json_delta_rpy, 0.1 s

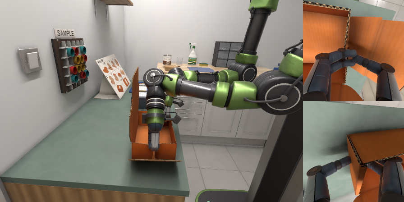R 494 -130 845, 25 26 -93, -9 96 25, 10, tips 0 -12 126, 12 16 128, -12 14 130. L 531 126 878, 0 9 -100, -2 100 9, 0, tips 0 6 128, 12 -2 129, -12 -2 127. Base. Camera 547 569 1240, -1 -93 -38, -100 -1 3

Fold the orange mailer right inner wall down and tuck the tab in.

{"right": {"rotation": {"roll": 1.5, "pitch": -0.1, "yaw": 0.0}, "grip": 0.00, "thumb": {"thumb_x": 0.0, "thumb_y": 1.2, "thumb_z": -0.5}}}
